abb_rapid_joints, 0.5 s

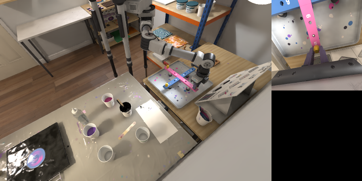R joints 66 97 -98 74 -81 84 -149, 776 -306 83, 0 1 -100, 42 91 0, 19. Torso joints 558. Base. Camera 750 -942 774, -37 48 -79, 85 51 -9
MoveAbsJ [66.3,97.1,-98.2,73.9,-80.5,84.1,-148.5], vmax, fine, tool0;
g_MoveTo 18.7;
Set_torso [557.9];
Set_base [0.0,0.0,0.0];

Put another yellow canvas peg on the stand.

MoveAbsJ [66.3,96.8,-98.4,73.9,-80.8,83.9,-149.0], vmax, fine, tool0;
g_MoveTo 37.7;
Set_base [-0.1,-0.2,0.0];
